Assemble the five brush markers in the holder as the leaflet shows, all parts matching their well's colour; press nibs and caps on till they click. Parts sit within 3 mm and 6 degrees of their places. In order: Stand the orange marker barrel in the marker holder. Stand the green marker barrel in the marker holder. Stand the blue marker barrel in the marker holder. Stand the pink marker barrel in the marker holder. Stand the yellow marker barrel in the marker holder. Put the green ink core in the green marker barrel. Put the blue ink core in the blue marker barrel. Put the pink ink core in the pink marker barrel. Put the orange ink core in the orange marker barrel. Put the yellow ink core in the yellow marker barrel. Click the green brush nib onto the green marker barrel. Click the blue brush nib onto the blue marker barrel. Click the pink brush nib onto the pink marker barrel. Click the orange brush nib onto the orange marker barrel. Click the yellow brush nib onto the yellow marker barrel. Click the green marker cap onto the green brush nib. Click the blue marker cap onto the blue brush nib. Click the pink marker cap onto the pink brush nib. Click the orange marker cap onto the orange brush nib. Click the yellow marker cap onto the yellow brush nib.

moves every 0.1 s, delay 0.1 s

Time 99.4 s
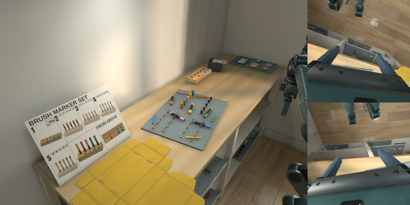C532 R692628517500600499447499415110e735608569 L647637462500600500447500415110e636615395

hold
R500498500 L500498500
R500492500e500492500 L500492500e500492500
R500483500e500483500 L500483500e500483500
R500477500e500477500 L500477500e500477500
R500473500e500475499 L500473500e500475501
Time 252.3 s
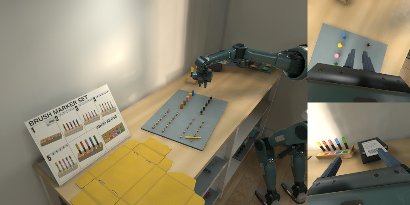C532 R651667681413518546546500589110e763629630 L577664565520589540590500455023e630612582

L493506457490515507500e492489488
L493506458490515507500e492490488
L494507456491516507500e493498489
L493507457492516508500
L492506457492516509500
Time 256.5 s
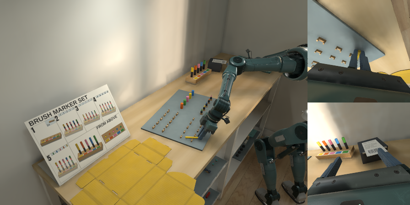C532 R651667681413518546546500589110e763629631 L558691476462592502494499400009e612617538

L500483500
L500479500
L500479501
L500485500
L500493500
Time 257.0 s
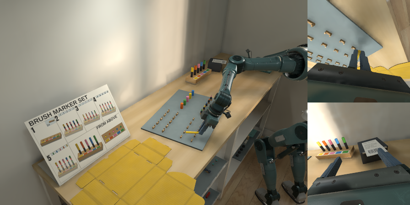C532 R651667681413518546546500589110e763629631 L558682476462592502494499400009e612616540

hold
hold
hold
L501497505500498498500
L502493512500495496500
L503489522500491494500e503495524
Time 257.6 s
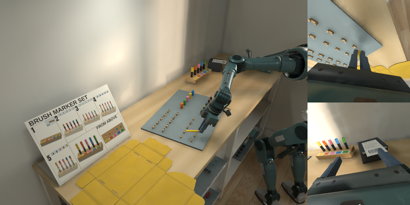C532 R651667681413518546546500589110e763629631 L558680477463593501496500400009e612616541

L505487529500487492500e505496530
L506487534501485490500
L507487537501485489500
L507488538502485489500
L507489539503484489500
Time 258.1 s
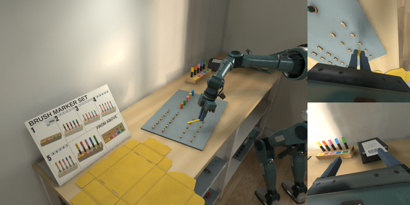C532 R651667681413518546546500589110e763629631 L561673495479598495520500402009e615615556

L506490539503484489500
L506490539504485490500
L506490540505484490500
L506490540505484490500
L506490540506484490500
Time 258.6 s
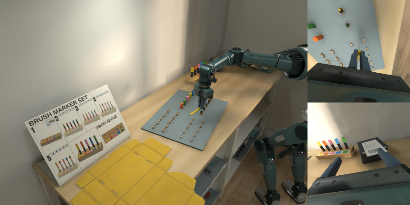C532 R651667681413518546546500589110e763629631 L565668515499600499547500412009e619614567

L506490540506485491500
L506490541507484491500
L505490542507484492500e505487508
L505490541508484492500e504486506
L505491542508485493500e505480506
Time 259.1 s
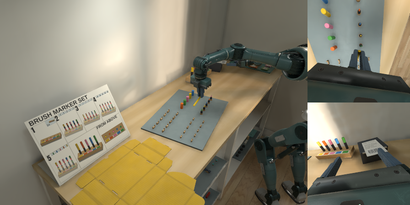C532 R651667681413518546546500589110e763629631 L568662537513598512570499429009e622609572

L504491542509485493500e506478505
L504490542509485494500e507480506
L504490541509484494500e508478505
L504491542510484495500e508478505
L504490542510484495500e509483507
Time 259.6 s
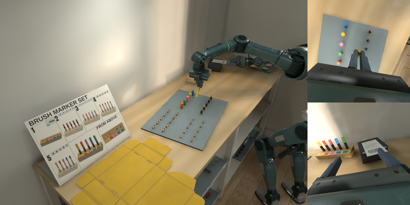C532 R651668681413518546546500589110e763629631 L570657559519593533588500452009e626598575

L503490542510484496500e511487510
L502491542510484496500e512488510
L502491542510485497500e513488511
L502491542511485498500e514488512
L502490542511484498500e517487513
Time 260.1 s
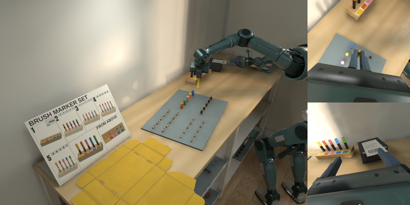C532 R651667681413518546546500589110e763629631 L572652582512583554598500479009e632591580

L502491541511484499500e518488513
L501491541511485500500e519489513
L501491541511485500500e521493516
L501491541510484500500e523495518
L500491540510484501500
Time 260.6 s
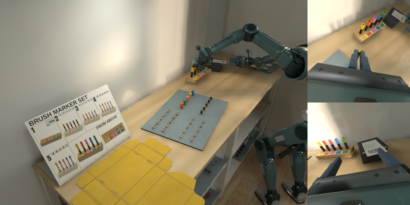C532 R651667681413518546546500589110e763629631 L573647604495570571600499508009e641585587

L500491540511484502500
L500492540511484503500
L500492540510484504500
L500493540510485504500
L500493539510485505500
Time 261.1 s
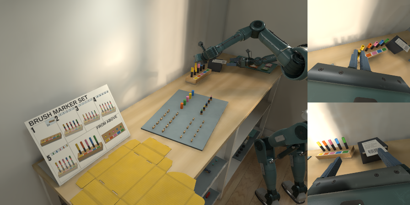C532 R651667681413518546546500589110e763629631 L573643625470555578593499536009e655583596

L500495538509484505500
L500497537509484505500
L500502532508487505500
L500507525506490505500
L500509515504493503500
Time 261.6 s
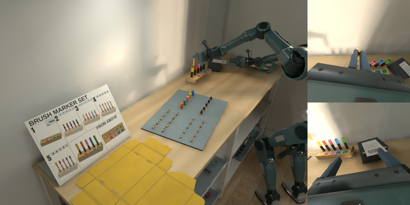C532 R651667681413518546546500589110e763629631 L573642644446539575581499559009e669586603

L500508507
L500505502
hold
hold
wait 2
L500503499
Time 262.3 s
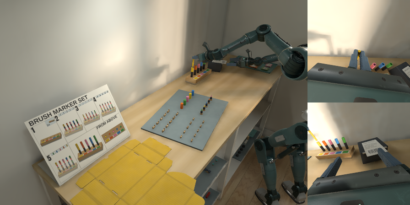C532 R651667681413518546546500589110e763629631 L573645647442536573578499562009e672591605

L500505498
L500507498
L500506499
L500506500
L500506500
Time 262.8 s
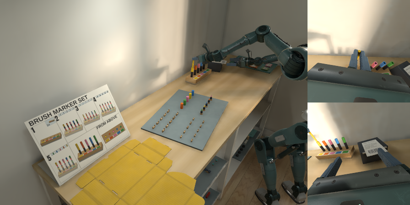C532 R651667681413518546546500589110e763629631 L573647646442536573578499562009e671592606

hold
L499506500
hold
hold
L499500500
L499494500
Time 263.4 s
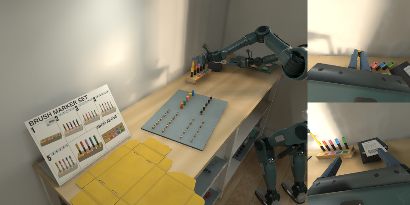C532 R651667681413517546546500589110e763629631 L573647646442535574578499562009e671593606

L500493500
hold
hold
L499500500
hold
hold
